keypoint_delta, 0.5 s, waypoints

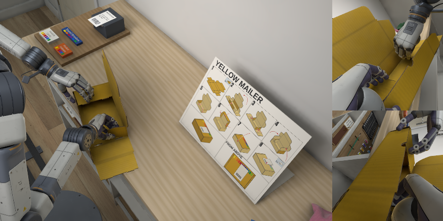R -205 1024 743, 58 78 21, -31 -3 95, 0, tips 14 35 123, 21 47 125, 4 45 125, -12 44 120, -27 48 109. L -344 990 884, 34 92 -21, -88 39 28, 63, tips 18 -20 124, 21 -96 125, 4 -98 125, -13 -98 122, -28 -96 107. Base. Camera 1907, 0 77 64, 100 0 0

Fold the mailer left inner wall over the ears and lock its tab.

R502510500497502497497503497t507537480i498477488m502490494r501498500l500500500 L506495508484500509472515489t499499500i500499500m500501500r500501500l500498500 B500500500
